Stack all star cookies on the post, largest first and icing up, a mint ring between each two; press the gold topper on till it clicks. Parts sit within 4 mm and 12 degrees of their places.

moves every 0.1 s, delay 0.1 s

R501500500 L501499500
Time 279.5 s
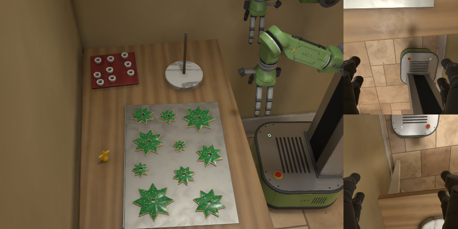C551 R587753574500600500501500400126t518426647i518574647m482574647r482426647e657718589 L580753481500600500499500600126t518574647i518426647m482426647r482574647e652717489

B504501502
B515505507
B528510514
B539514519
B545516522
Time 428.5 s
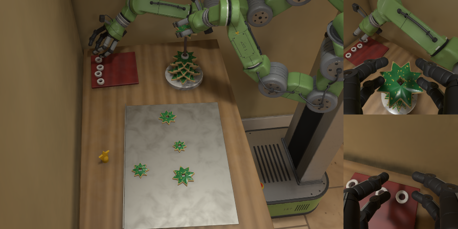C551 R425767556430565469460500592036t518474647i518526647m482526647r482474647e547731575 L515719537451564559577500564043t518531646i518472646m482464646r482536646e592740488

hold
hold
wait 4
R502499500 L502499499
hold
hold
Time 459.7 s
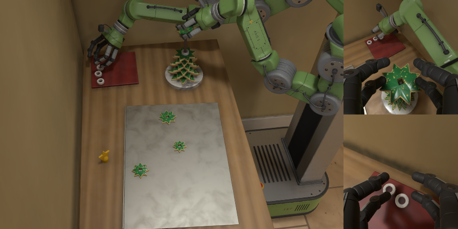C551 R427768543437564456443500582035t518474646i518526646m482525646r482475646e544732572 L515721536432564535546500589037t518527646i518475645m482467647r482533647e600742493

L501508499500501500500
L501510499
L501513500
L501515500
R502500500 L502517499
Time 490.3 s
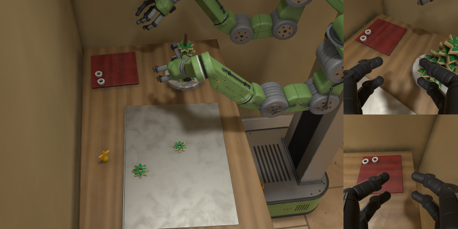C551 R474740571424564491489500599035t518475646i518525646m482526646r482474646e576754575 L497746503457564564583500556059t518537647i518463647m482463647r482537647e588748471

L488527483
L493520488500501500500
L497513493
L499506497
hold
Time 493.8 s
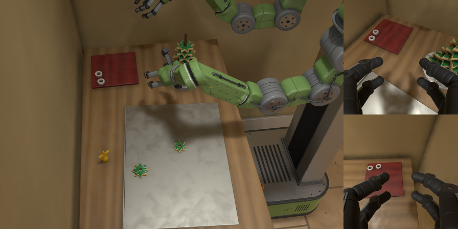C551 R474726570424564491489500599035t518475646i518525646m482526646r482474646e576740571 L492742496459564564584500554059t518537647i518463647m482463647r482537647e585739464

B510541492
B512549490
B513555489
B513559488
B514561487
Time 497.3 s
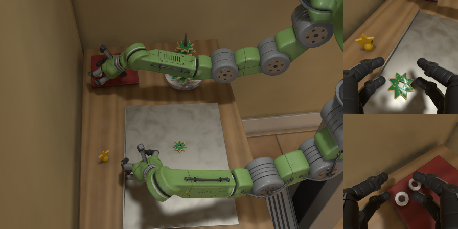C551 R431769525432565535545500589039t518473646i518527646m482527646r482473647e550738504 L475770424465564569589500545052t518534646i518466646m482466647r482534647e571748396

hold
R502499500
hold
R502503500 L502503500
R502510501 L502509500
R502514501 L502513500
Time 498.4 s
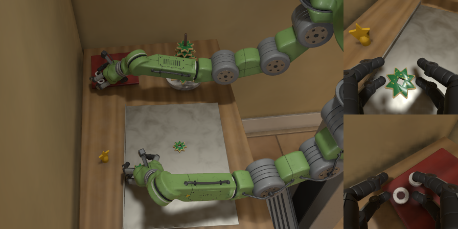C551 R431776525432565535545500589039t518473646i518527646m482527646r482473647e551740504 L476777424465564569589500545052t518534646i518466646m482466646r482534647e573750396

hold
R501500500 L501502500
Rt500505500i500495500m500495500r500505500 Lt500495500i500505500m500505500r500495500
Rt500510500i500489500m500490500r500511500 Lt500489500i500511500m500511500r500489500
Rt500511500i500489500m500489500r500511500 Lt500489500i500511500m500512500r500488500
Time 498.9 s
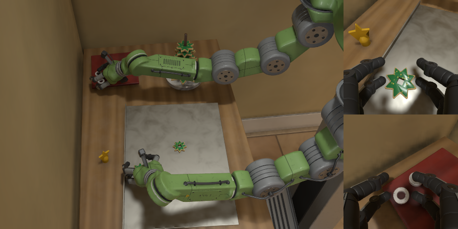C551 R431776525432564535545500589029t518478646i518523647m482522646r482477647e551740504 L476777424466564569589500545043t518529646i518470646m482470646r482531647e572750396

Rt500502500i500495499m500496499r500505499 Lt500499500i500502500m500503500r500497500
Rt500501499i500496498m500495498r500506498 Lt500499499i500504499m500506498r500494498
Rr500506497 Lt500499499m500506498
Ri500499499
Lr500494499
hold
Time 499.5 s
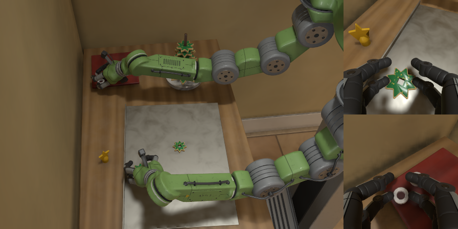C551 R431776525432565535545500589017t518483645i518515645m482520646r482480646e551740504 L476777424466564569589500545030t518523645i518478645m482473646r482528646e572750396

hold
hold
hold
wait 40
R501497500
R501493500
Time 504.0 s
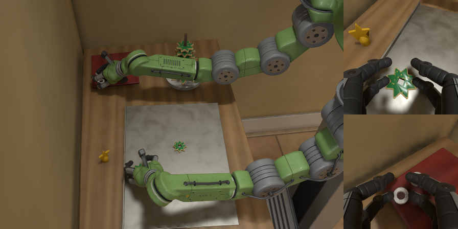C551 R431776525432565535545500589017t518483645i518515645m482520646r482480646e551740504 L476777424466564569589500545029t518523645i518478645m482473646r482528646e572750396

R502484500500499501500 L502500501
R504474501500497501500 L502496501
R512466502500494500500t500499500r500504499 L502488501
R524462504500491500500r500505499 L501478500
R534462505500489500500 L502470503m500505499
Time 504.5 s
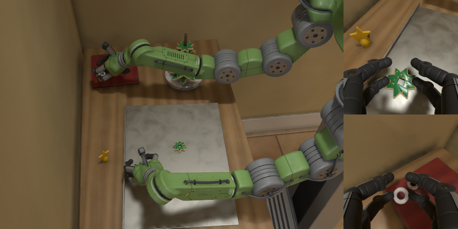C551 R436762526429564529537500593017t518482645i518515645m482520646r482480646e556741506 L476772424466564569589500545029t518523645i518478645m482473646r482528646e572748396

R538464505500489500500 L505464508
R540466505500489500500t500501500e521509509 L506463514500501500500
R541468506500489499500e518509510 L507465519
R541470506500489499500e518503510 L508467523500501500500e498495504
R541470506500489499500e510500506 L509469526500502500500e497493509
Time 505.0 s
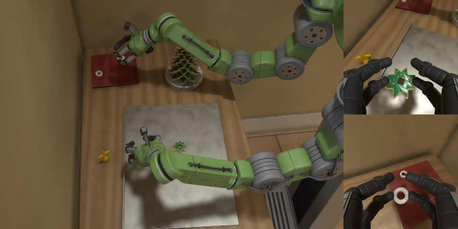C551 R458743528424564514517500599017t518483645i518515645m482520646r482480646e569746511 L479753432466564569590500544029t518523645i518478645m482473646r482528646e571743399

R542470506500489499500 L510470527
R543471506500489500500 L511471527
R544472506499489499500 L511471527500501500500
R544472506499489499500 L511471527
R543473506500489499500 L510472527500501500500
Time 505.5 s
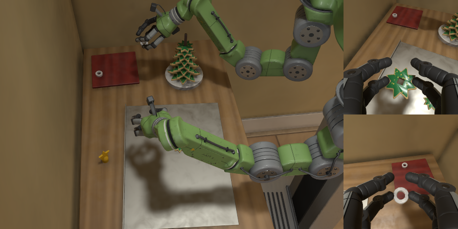C551 R479729530423564499499500600017t518483645i518515645m482520646r482480646e576746515 L484739446468564569591500542029t518523645i518478645m482473646r482528646e571739403

R544474506500489499500 L510472528
R546478506500489499500 L511472528501502500500
R548482506500488499500 L511472528
R545490505499489499500 L510474526
R539499505499490499500e520499504 L509476523500501500500
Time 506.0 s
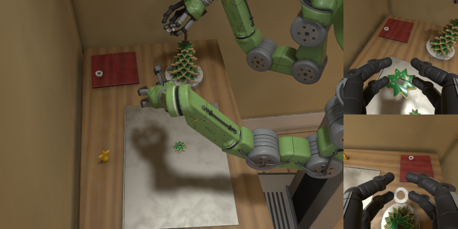C551 R503717533425564484478499598017t518483645i518515645m482520646r482480646e588740520 L489724462469564570592500540029t518523645i518478645m482473646r482528646e569732410

R529505503499492499500 L508481518
R518506502500495499500 L505487512
R510504500500497499500 L503492507
R505501499 L502496502
hold
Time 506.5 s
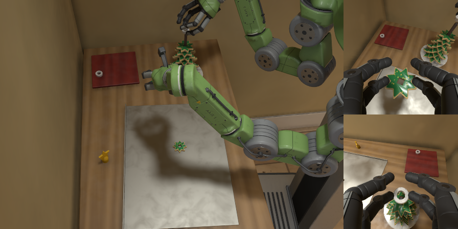C551 R515719534427564476468499595017t518483645i518515645m482520646r482480646e596740520 L492716470470564570592500540029t518523645i518478645m482473646r482528646e568727414

hold
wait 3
R502499500
hold
R501500500
hold
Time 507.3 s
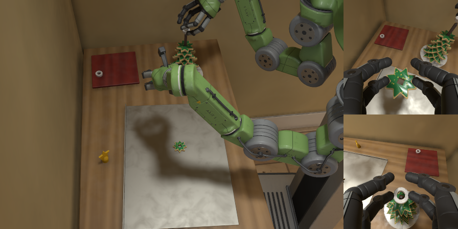C551 R515719535428565476468500595017t518483645i518515645m482520646r482480646e596740520 L492716469470564571592500540029t518523645i518478645m482473646r482528646e568727414

hold
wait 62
R502502499
R502504499
R502506499
R501508499
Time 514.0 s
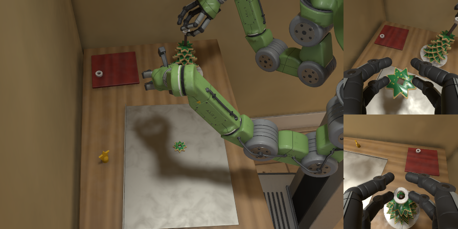C551 R515721535428565476468500595017t518483645i518515645m482520646r482480646e597742520 L492716469470564571592500540029t518523645i518478645m482473646r482528646e568727414

R501511500
R501513499
R502514499
R501515499 L502499499500501501500
R501517500 L502498501
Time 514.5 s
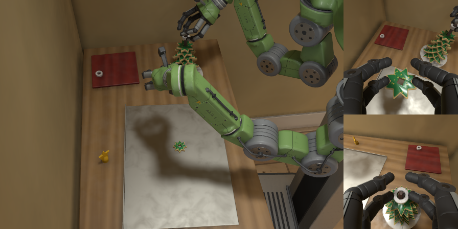C551 R515727535428565476468500595017t518483645i518515645m482520646r482480646e599745518 L492716469470564571592500540029t518523645i518478645m482473646r482528646e568727414

R501517500 L502496503
R501513499 L505496510500501500500
R501507499e500507500 L507497516e500498504
Rt500497500i500503501m500498499r500502499 L509498522500501500500
Rt500493501i500508502m500503500r500497500 L511499526500501500500
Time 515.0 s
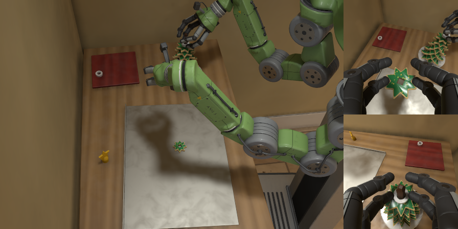C551 R515735535428565476468500595017t518483645i518515645m482520646r482480646e601751516 L493715474471564571593500538029t518523645i518478645m482473646r482528646e568726416

Rt500491501i500511502m500506500r500493500 L511499528
Rm500506500 L511500528500501500500
R502496499 L512499528
R502491499 L511499528501501500500
R501488499 L511500527501502500500
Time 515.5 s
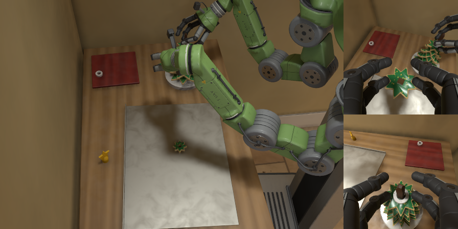C551 R515734535428565476468500595037t518473646i518526647m482527646r482473646e600750517 L500715491472564571593500536029t518523645i518478645m482473646r482528646e570726425

R502486500 L511500527
R508483501 L511500527500501500500
R514481504 L512499528500501501500
R517474510 L512500528500501501500e499504517
R515470517e494481516 L512500527500501500500e499504516
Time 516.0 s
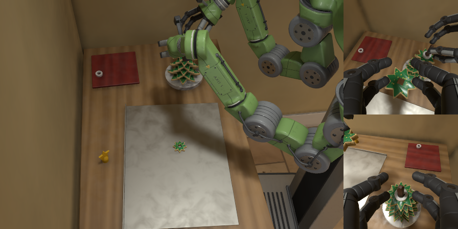C551 R519725537428565476468500595037t518473646i518527647m482527646r482473646e600742519 L505716507474564572594500534029t518523645i518478645m482473646r482528646e571726433

R494481524500501500500e482487523 L511500527501501500500e502500515
R471494528 L510501528501502500500e503498514
R460503527500501500500e483497514 L510502528e502499515
R457508524 L510502527500501500500
R458511523501502501500 L512502526
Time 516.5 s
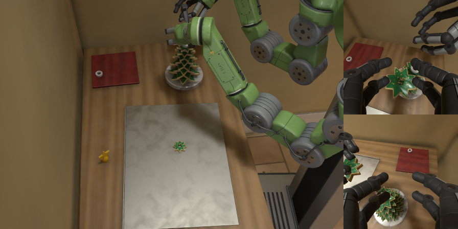C551 R508720551428565476469501595038t518473646i518527647m482527646r482473646e589736530 L511717523476564573595500532029t518523645i518478645m482473646r482528646e573726442

R460513523 L512503525500501500500
R462519523 L510504522500502500500
R465524522501502501500 L508503518
R473527519 L506503512
R482527515 L505501506
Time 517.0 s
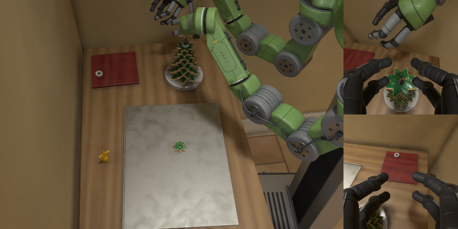C551 R487730564427565477470500596038t518473646i518527647m482527646r482473646e578737537 L515719536478565573596500530029t518523645i518478645m482473646r482528646e574725447

R490521509501502501500 L503500502
R494514505
R497507502
L501499498
hold
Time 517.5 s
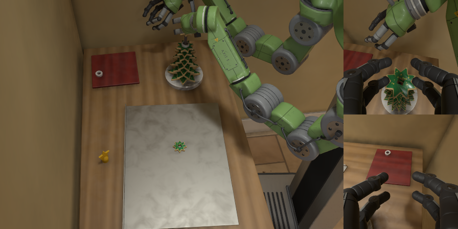C551 R482739568427564479472500596038t518473646i518527647m482527646r482473646e578739538 L516720537478564573596500530029t518523645i518478645m482473646r482528646e575725448

hold
hold
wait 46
L501502499
L500505499
L501507499
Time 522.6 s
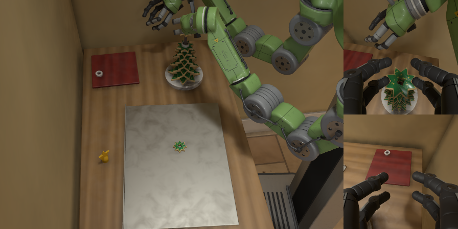C551 R482739568427564479472500596038t518473646i518527647m482527646r482473646e578739538 L516720537478564573596500530029t518523645i518478645m482473646r482528646e575725448

L501508499
L501510499
L501512498
L501517498
L501519499
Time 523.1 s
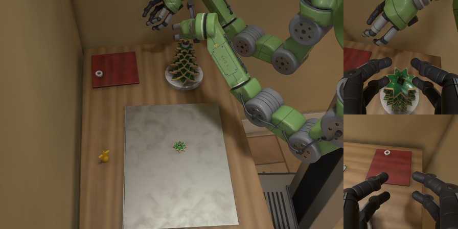C551 R482739568427564479472500596038t518473646i518527647m482527646r482473646e578739538 L516728537478564573596500529029t518523645i518478645m482473646r482528646e576730446

L501515499
L502509499501500501500
L502504499t500502500i500497500m500502499r500497499
L501501499500500500500t500507501i500492501m500497500r500502500
Lt500510501i500489501m500493500r500506500
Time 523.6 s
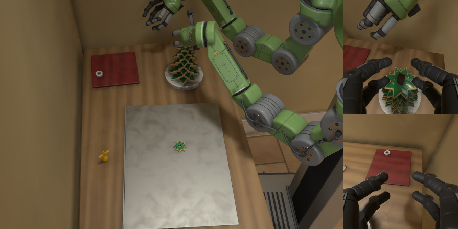C551 R482739568427564479472500596038t518473646i518527647m482527646r482473646e578739538 L516733537477564574596500530032t518524645i518477645m482472646r482528646e577733445

Lt500509501i500491501m500493501r500506501
hold
Lt500502500i500497500m500498500r500502500
hold
L502499499
hold
R501497499 L501498499
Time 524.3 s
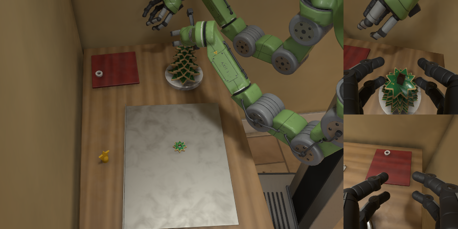C551 R482739568427564479472500596038t518473646i518527647m482527646r482473646e578739538 L516733537477564573596500530053t518535647i518466646m482466646r482534646e577733445

R500488497500503500500 L501492499
R497477496500505500500 L501486499
R494465494500506500500 L502483498
R492456493500507500500 L502484496
R490451493500508500500 L504490488
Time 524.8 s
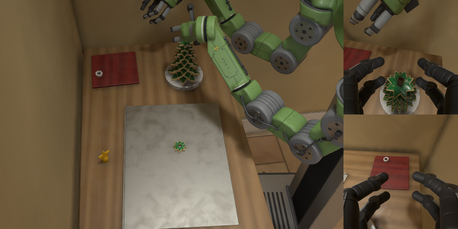C551 R480728567425564484479500598038t518473646i518527647m482527646r482473646e575735538 L516727537477564573596500530053t518535647i518465646m482466646r482534646e576730446

R486451492500509500500 L507498477
R478455492500509501500 L507506464
R470462491501508501500 L506511455500499500500t500497500i500503500m500503500r500497500e509522475
R460477492501508500500 L502518452i500504500m500504500r500496500
R453492494500509500500 L498523451t500495499i500507499m500507499r500493499
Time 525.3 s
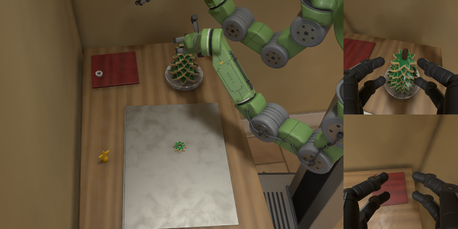C551 R464705563424565497497500600038t518473646i518527647m482527646r482473646e561716536 L518731517476564573595500531049t518532647i518467646m482468646r482532647e581739434

R451504496500509501500 L496525452500499499500t500499500i500502500m500502500r500498500
R452513497501508501500 L496527452i500499500m500499500r500501500
R454518496501508501500 L496527452499499500500
R456522494501509502500 L495527452
R459527489501509502500 L495528452500499500500
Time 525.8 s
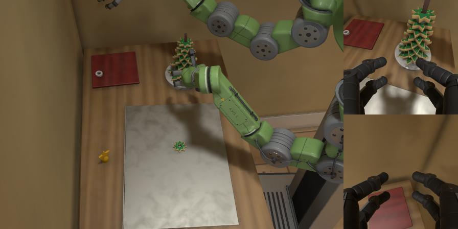C551 R438712562425565509512501599038t518473646i518527647m482527646r482473646e547709531 L515745492475564573595500532047t518531646i518469646m482469646r482531646e589749419

R465531483501508501500 L495528453500499500500
R481535476501508501500 L495528453
R497538470501509501500 L495528453499499500500
R510539467501509501500e503520485 L495527453e508512486
R515538468500508501500 L496525454500499500500
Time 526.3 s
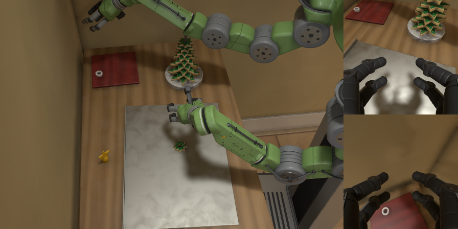C551 R429731549427565521528500596038t518473646i518527647m482527646r482473646e546717520 L511761466474564572594500534047t518531646i518469646m482469646r482531646e596756409

R512541472500508501500 L497523458500498500500
R505546477500508500500 L497520465
R497548482500508500500 L497513475
R492549487501508500500 L499508484
R491543491501508500500 L500504492
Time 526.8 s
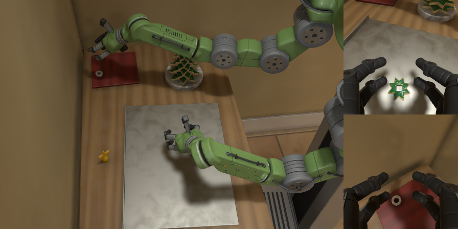C551 R430756538431564533542500591038t518473646i518527647m482527646r482473646e549729510 L510770449472564572593500536047t518531646i518469646m482469646r482531646e599758405

R492534493500507500500 L501501498
R495524494500506501500
R497515496500505501500
R499507498500503500500
hold
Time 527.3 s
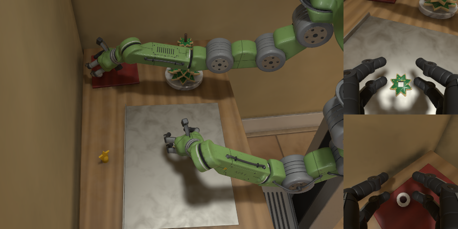C551 R427768536434564540551500586038t518473646i518527647m482527646r482473646e546730507 L510770448472564572593500536047t518531646i518469646m482469646r482531646e599758405

hold
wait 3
R502498501
hold
hold
hold
